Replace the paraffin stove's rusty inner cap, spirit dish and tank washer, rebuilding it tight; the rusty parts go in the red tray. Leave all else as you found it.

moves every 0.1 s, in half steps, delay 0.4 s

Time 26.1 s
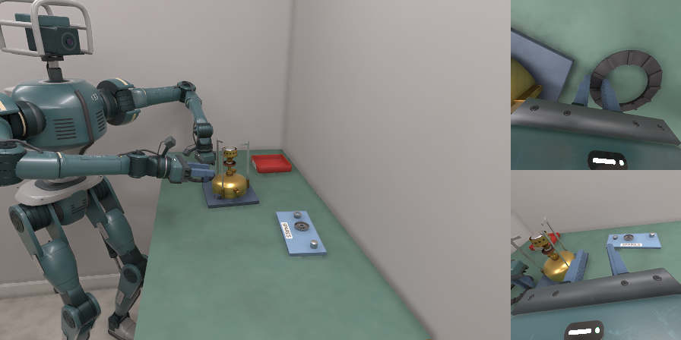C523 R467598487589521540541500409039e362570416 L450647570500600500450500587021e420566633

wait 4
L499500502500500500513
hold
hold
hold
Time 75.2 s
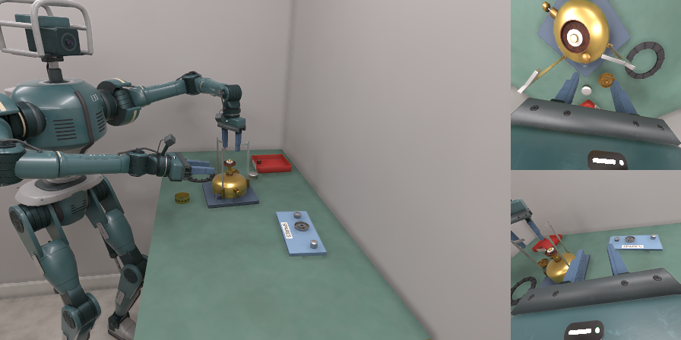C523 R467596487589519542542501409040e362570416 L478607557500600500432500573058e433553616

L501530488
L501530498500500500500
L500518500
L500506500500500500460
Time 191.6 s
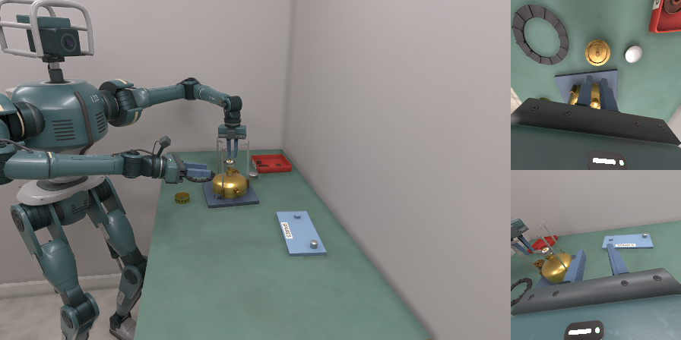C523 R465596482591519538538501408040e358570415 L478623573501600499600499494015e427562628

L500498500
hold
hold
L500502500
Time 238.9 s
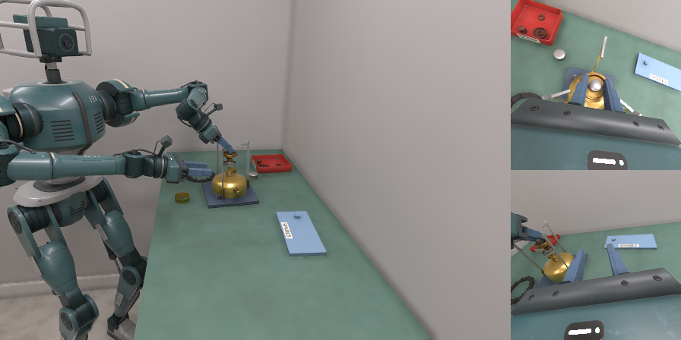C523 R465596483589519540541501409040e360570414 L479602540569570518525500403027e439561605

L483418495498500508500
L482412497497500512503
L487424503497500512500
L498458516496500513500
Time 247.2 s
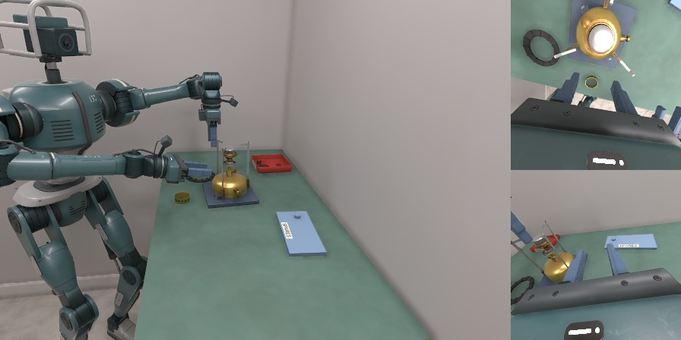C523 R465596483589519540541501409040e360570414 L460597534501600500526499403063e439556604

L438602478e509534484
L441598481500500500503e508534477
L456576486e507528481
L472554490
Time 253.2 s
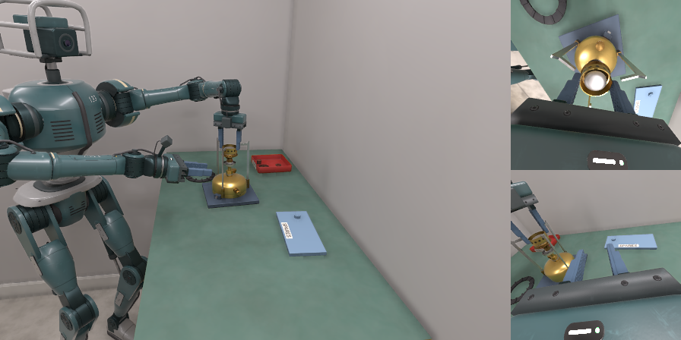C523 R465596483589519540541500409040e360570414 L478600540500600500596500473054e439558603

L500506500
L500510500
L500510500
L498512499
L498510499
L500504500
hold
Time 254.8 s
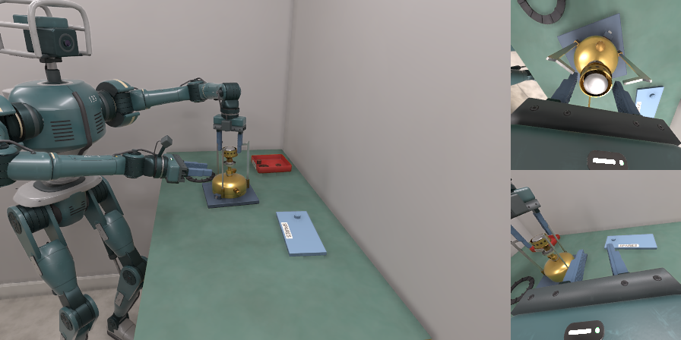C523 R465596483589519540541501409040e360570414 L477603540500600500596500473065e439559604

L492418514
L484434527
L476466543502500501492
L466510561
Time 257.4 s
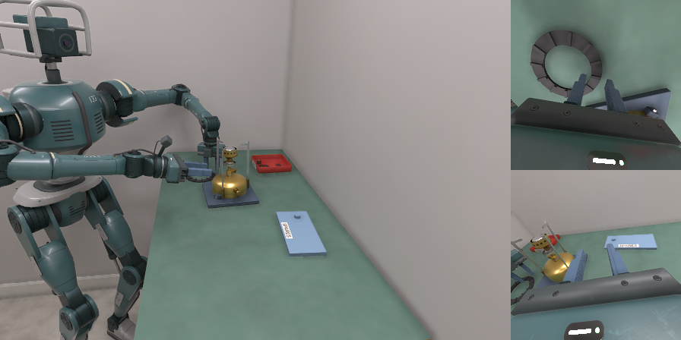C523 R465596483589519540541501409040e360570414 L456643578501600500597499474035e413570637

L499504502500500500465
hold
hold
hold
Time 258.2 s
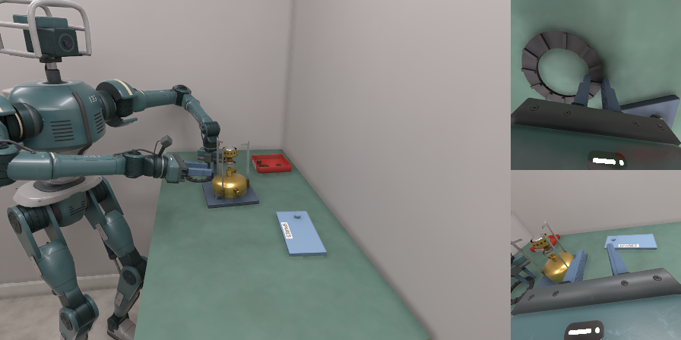C523 R465596483589519540541501409040e360570414 L456648578501600500597499474021e414570636

L501440498499502502500
L501424496
L504402493502504501500
L507386490502506501500
L511378484500510500500
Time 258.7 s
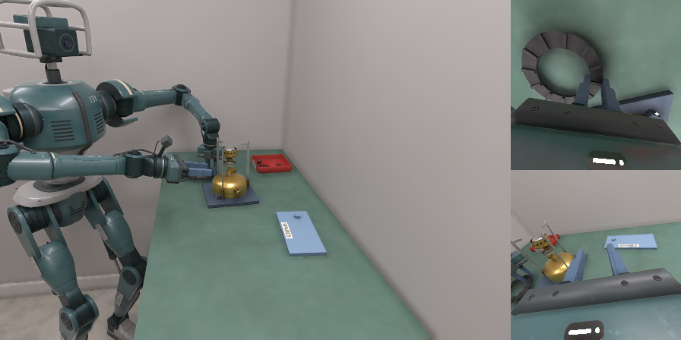C523 R465596483589519540541501409040e360570414 L456643578501600500596499474021e413570637

Re501500498 L517376478499512502500e529480477
Re501500498 L524380467499512502500e543472464
L533384457500512500500e553466451
L543396443502512501500e561462436
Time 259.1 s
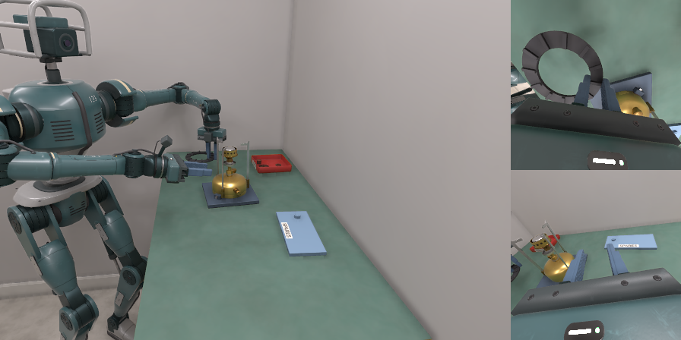C523 R465596483589519540541500409040e360570414 L457622576501600500595499470021e413568637

L550408431502512501500
L559430415500512500500
L568450405500512500500
L574472400500512500500
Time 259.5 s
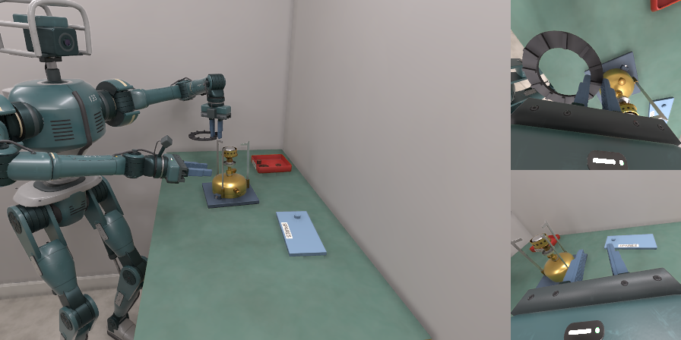C523 R465596483589519540541500409040e360570414 L463597568500600499592499461021e421563630

L571490402501510498500
L561514415
L547534434500502500500
L529546462
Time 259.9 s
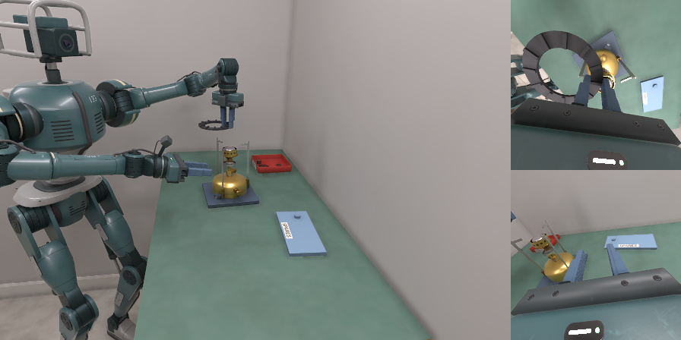C523 R465596483589519540541501409040e360570414 L477583550500600500588500453021e435554611

L514546485
L505530497
L500512500500500500500
hold
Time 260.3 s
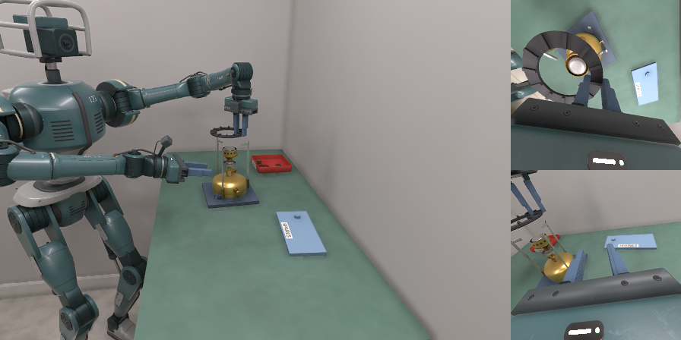C523 R465596483589519540541501409040e360570414 L488587534500600500586500450021e442552591

hold
L499498502
L499500502
L499502502
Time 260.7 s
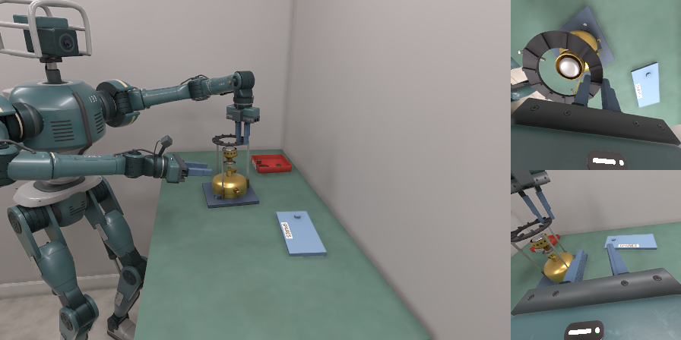C523 R465596483589519540541501409040e360570414 L489592533501600500586499450021e443555589

L499506502
L500510500501500502500
L498510499
L498510499
hold
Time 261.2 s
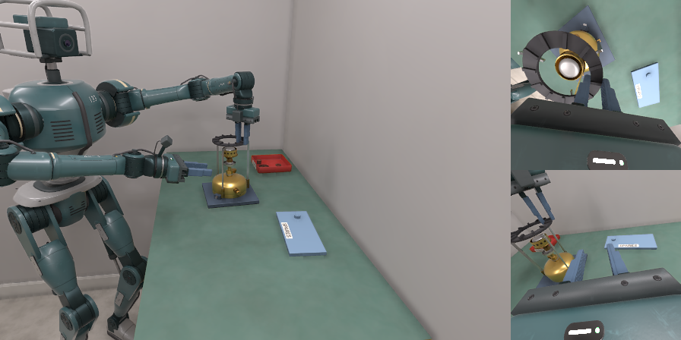C523 R465596483589519540541501409040e360570414 L489593533501600500586499450021e443555590

L500502500
hold
hold
L500498500
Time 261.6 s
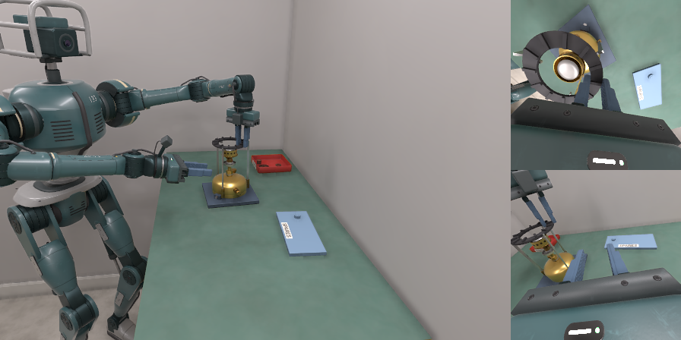C523 R465596483589519540541501409040e360570414 L489595533500600500586500450021e443556590

hold
hold
hold
hold
L500500500500500500513
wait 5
L500494500
L498480499
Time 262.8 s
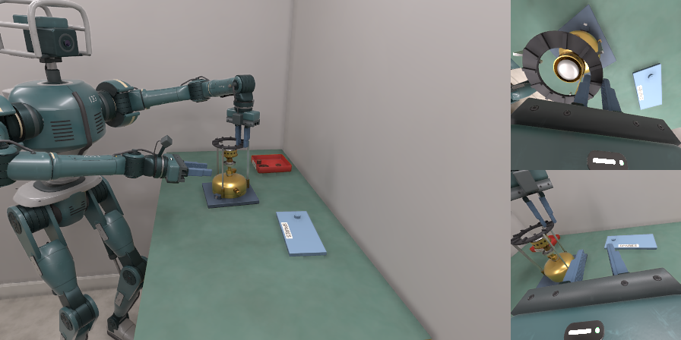C523 R465596483589519540541500409040e360570414 L489595533500600500586500450026e443556590

L484462498501500498500
L458448493
L435436488e489468516
L419428486e483446518
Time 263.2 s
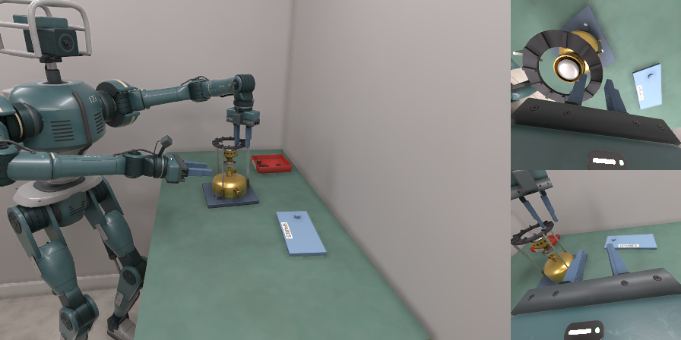C523 R465596483589519540541501409040e360570414 L489594533500600500586500450034e443556590

L419434486e479440517
L432450489e480450513
L457470492e486468506
L482486497e493484502
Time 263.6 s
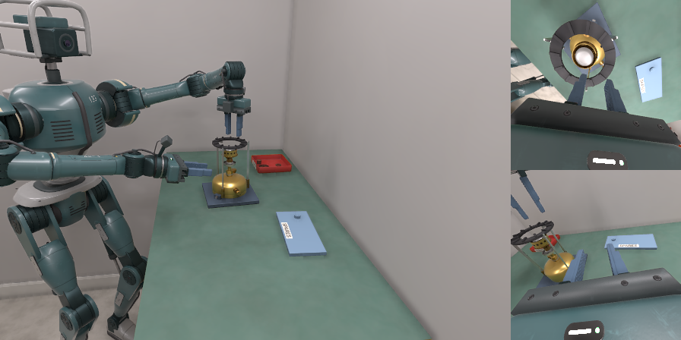C523 R465596483589519540541501409040e360570414 L479582531501600500586499450034e442551591

L496496499
hold
hold
hold
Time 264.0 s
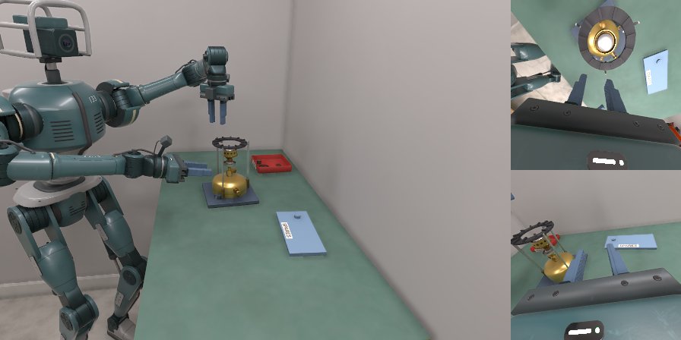C523 R465596483589519540541501409040e360570414 L467573529501600500586499450034e438541594

hold
hold
hold
hold
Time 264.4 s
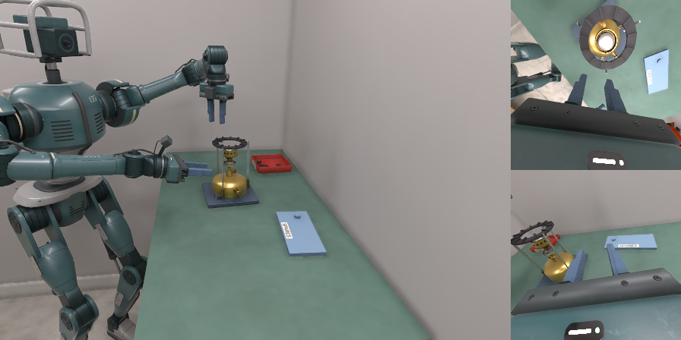C523 R465596483589519540541501409040e360570414 L467573529500600500586500450034e438540594

hold
hold
hold
hold
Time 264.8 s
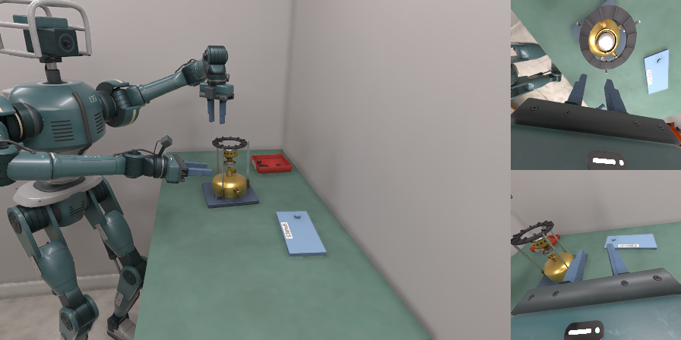C523 R465596483589519540541501409040e360570414 L467573529500600500586500450034e438540594

done
